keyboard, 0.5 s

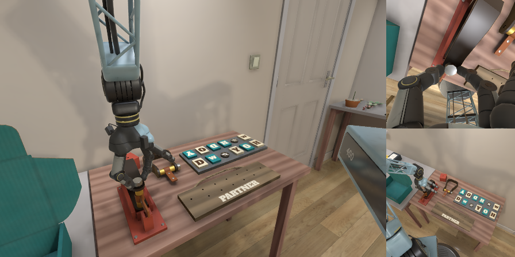R -175 347 462, 0 100 0, 57 0 82, 26, tips 0 -25 176, 30 125 156, 0 23 179, -30 125 157. Camera 497, -1 38 93, 100 2 0

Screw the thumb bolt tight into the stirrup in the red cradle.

> e4 x18 thumb 0 28 -12 index 0 -13 10 middle 0 -40 -20 ring 0 -16 12
